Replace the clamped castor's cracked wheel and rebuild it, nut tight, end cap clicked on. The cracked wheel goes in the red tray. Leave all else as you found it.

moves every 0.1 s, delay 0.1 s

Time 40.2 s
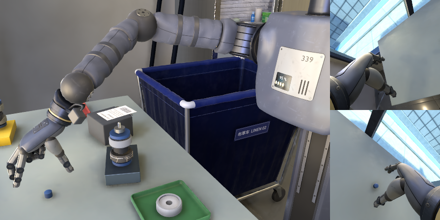C523 R426598394500600500409500459096t515488623i524606624m506605625r490540566l478539559e481523474 L554557306500600500585500552096t515512623i521394624m504394625r487393622l472396602e635561309

R503497502500504500500t500511501i500488501m500487500
R507495503500507500500t500512501i500487501m500487500
R510493506500512500500t500513500i500489500m500487500
R514491507500515500500t500512500i500489500m500488500
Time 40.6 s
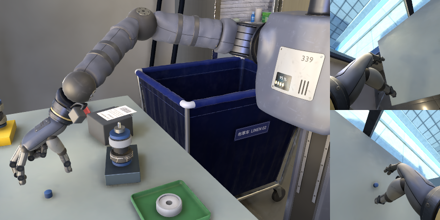C523 R428597395500600500406500466078t515499624i524593626m506592625r490540566l478539559e481520474 L554557306500600500585500552096t515512623i521394624m504394625r487393622l472396602e635561309

R515489508500517501500t500513500i500489500m500488500e501494504
R516489509500518500500t500513500i500489500m500488500
R517489509500519500500t500511500i500489500m500495500
R517489508500519500500t500503500i500495500m500495500
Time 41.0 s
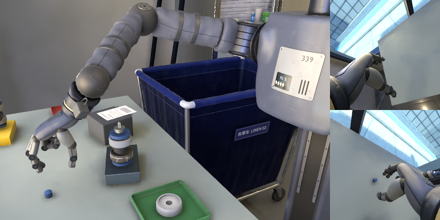C523 R434593398500600500401500487052t515513624i524581626m506579625r490540566l478539559e482518475 L554557306500600500585500552096t515512623i521394624m504394625r487393622l472396602e635561309

R517489507501519499500t500502500i500496500
R517489508501519499500t500499500m500499500
R517489508500518500500t500505499i500496499m500498499r500500499l501500499
R517489509500518500500t500503500i500499500m500499500r500500501l501500500
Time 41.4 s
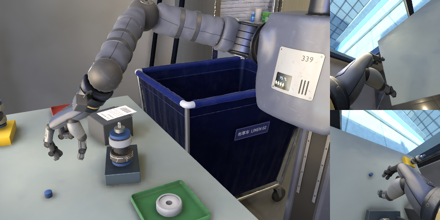C523 R441588402500600500401500516041t515518624i524574626m506574625r490540566l478539559e483515473 L554557306500600500585500552096t515512623i521394624m504394625r487393622l472396602e635561309

R516489509501518500500t500505500i500498500m500498500r500500499e504490492
R517489508501519499500t500499500i500501500m500501500r500500501l500500501e504490492
R517489508500519499500t500499500m500500501e503493493
R516489508500519500500e503494494
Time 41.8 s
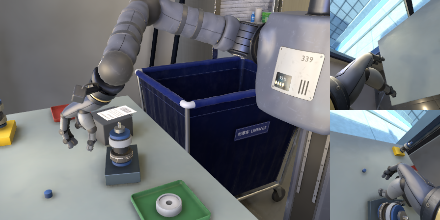C523 R448584405500600500409500542036t515522624i524572625m506573625r490540566l479539559e484511471 L554557306500600500585500552096t515512623i521394624m504394625r487393622l472396602e635561309

R516489508500518500500e504492494
R517489508500518500500e505489493
R517489509501518499500e505490494
R517489509501519499500
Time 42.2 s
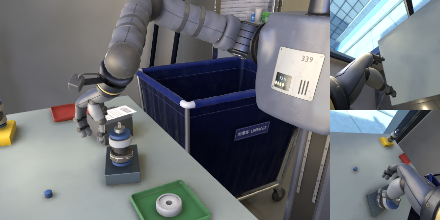C523 R455579409499600499424500565038t515520624i524573625m506573626r490540566l479539560e486507469 L554557306500600500585500552096t515512623i521394624m504394625r487393622l472396602e635561309

R516490509500519500500
R516489508500518500500
R516489508500518500500
R516489508500518500500e505489497
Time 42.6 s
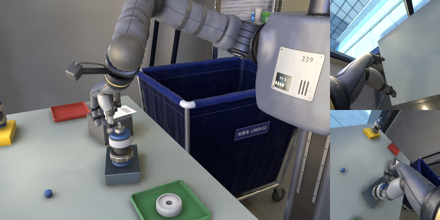C523 R463574413500600500448500585038t515520624i524573625m506573626r490540566l479539560e487505468 L554557306500600500585500552096t515512623i521394624m504394625r487393622l472396602e635561309

R514491507500515499500e508484495
R510493505500512499500e508484495
R507495504500509500500e505491497
R504497503500505500500
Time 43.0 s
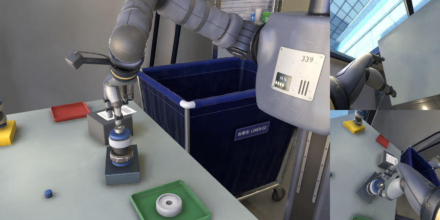C523 R468570416500600500465500594038t515520624i524573625m506573626r490540566l479539560e490500467 L554557306500600500585500552096t515512623i521394624m504394625r487393622l472396602e635561309

R502499502
R500499501500501500500
R500500500
hold
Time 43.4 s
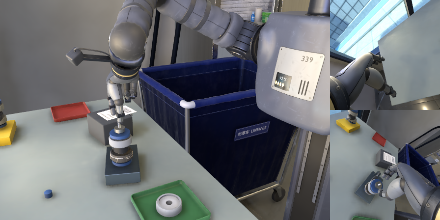C523 R469570416500600500470500595038t515520624i524573625m506573626r490540566l479539560e490499467 L554557306500600500585500552096t515512623i521394624m504394625r487393622l472396602e635561309

hold
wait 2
R500501500500503500500t500503500i500497500m500497499
R500502500500508500500t500504500i500499500r500500499l500500499
R500504500500512500500t500503500i500498500l500500499
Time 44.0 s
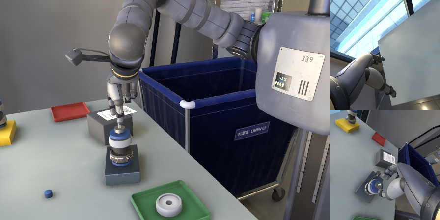C523 R469570416500600500473500596035t515522624i524572625m506572625r490540566l479539560e490499466 L554557306500600500585500552096t515512623i521394624m504394625r487393622l472396602e635561309

R500506500500515499500t500503500m500498500e501501491
R500507501500518499500t501508498i500496499m500496499r500500498l500500498e504498489
R500507500500517500500t500501500i500499500m500499500r500500501l500500501e502501491
R500512500500512500500t500497501m500501501r500500501e498507494
